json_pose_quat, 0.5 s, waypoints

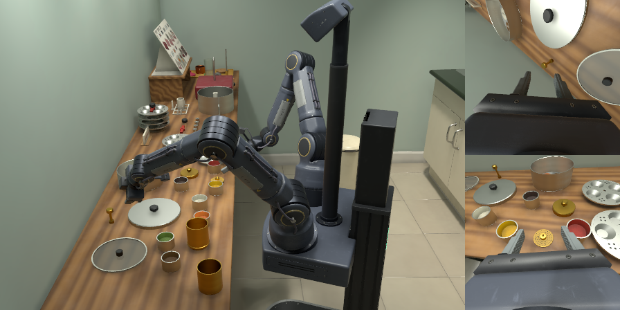R 450 -236 69, 76 42 -50, 49 -87 0, 76. L 602 223 167, 60 -40 -70, -34 66 -67, 48. Base. Camera -226 1360 949, 33 -84 -43, -93 -35 -3
{"right": {"position": [0.450, -0.236, 0.069], "rotation": [0.125, -0.839, -0.217, -0.484], "gripper": 0.076}, "left": {"position": [0.602, 0.223, 0.167], "rotation": [0.243, -0.280, 0.878, -0.304], "gripper": 0.048}, "base": [0.000, 0.000, 0.000]}

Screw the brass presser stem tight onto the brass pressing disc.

{"right": {"position": [0.450, -0.236, 0.070], "rotation": [0.129, -0.836, -0.218, -0.487]}, "left": {"position": [0.687, 0.193, 0.107], "rotation": [0.227, 0.037, 0.970, -0.075]}}
